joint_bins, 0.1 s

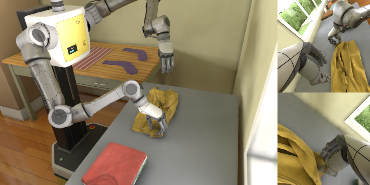R joints 30 25 -30 101 14 -83 41, 685 -193 34, 0 0 -100, 100 0 0, 22, tips 16 33 134, 25 71 135, 7 72 135, -11 73 131. L joints 104 56 -110 116 74 -25 38, 630 61 214, 0 0 -100, -57 82 0, 32, tips 15 -26 134, 25 -74 135, 7 -75 135, -11 -75 131. Torso joints 702. Base. Camera 969 -893 700, -39 76 -53, 90 43 -5

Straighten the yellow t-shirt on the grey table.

127 128 128 126 127 130 128 63 128 128 128 128 128 128 128 128 128 128 128 128 128 128 128 128 128 128 128 79 128 128 128 128 128 128 128 128 128 128 128 128 128 128 128 128
